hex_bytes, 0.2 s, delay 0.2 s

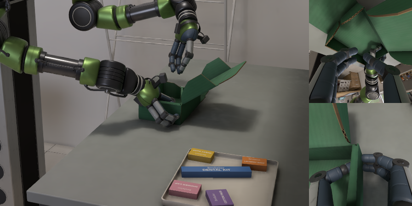R 74 542 1333, 75 64 -17, -28 8 -96, 5, tips 0 -12 128, 12 10 129, -12 10 130. L 84 435 1497, -21 89 -40, 44 -28 -85, 12, tips 0 14 146, 12 -14 147, -12 -15 147. Base. Camera 558, 1 35 94, 100 -2 0

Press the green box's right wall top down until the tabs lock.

800800800800800800FFF8008008008008008008007F27FD7D78AB86F8C289D941FFF80074178E80087C7AE8008677BB800800800
